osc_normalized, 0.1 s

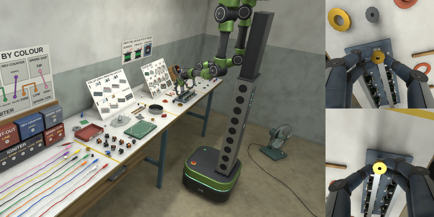R 429 -147 64, -1 0 -100, -95 -30 1, 17, tips 0 -20 145, 12 16 146, -12 14 147. L 425 79 65, 1 0 -100, 96 -28 1, 16, tips 0 16 145, 12 -21 146, -12 -14 146. Base. Camera -473 1907 914, 44 -78 -45, -84 -53 9

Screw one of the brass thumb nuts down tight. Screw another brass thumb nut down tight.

[-0.005, -0.006, 0.001, 0.001, 0.002, 0.108, 0.71, 0.000, -0.019, 0.000, 0.000, 0.013, 0.000, 0.000, 0.013, 0.000, -0.003, -0.001, 0.007, 0.000, 0.017, 0.124, 0.72, 0.000, 0.007, 0.007, 0.000, -0.013, -0.006, 0.000, -0.013, -0.006, 0.000, 0.000, 0.000]
